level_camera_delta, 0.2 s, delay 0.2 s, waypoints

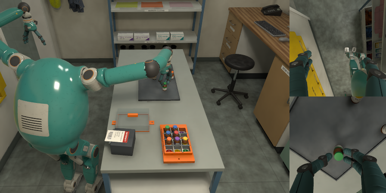R 137 854 1278, 0 100 1, 69 -1 72, 27, tips 0 -23 145, 12 22 147, -12 22 146. L -782 646 1489, 0 100 0, 97 0 -24, 126, tips 0 75 145, 12 -74 147, -12 -74 147. Base. Camera 1772, 0 61 80, 100 0 0

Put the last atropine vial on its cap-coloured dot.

R500500500499500500488t500507501i500493500m500494501 B500500500
